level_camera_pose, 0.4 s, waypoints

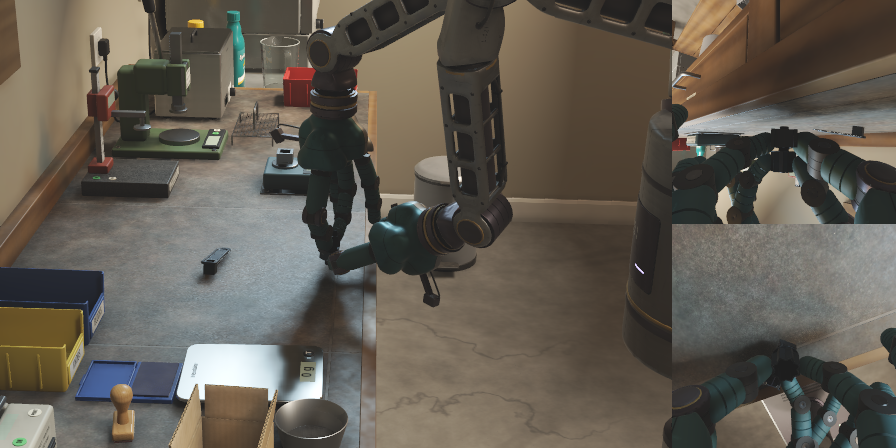R 6 830 1909, 0 100 0, 41 0 91, 29, tips 0 -28 232, 37 125 232, 0 29 235, -37 124 232. L 40 865 1874, -60 51 62, -72 -1 -69, 19, tips 0 25 231, 37 -124 232, 0 -22 234, -37 -124 232. Camera 910, 1 39 92, 100 -2 0
R502707727500600500541500591029t500500500i500500500m500500500r500500500 L510716718440551562428499431019t500500500i500500500m500500500r500500500

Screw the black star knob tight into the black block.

R502708727500600500540500592044t500491500i500519490m500508499r500519490 L510716719440550562428499431004t500489496i500502501m500519493r500502501
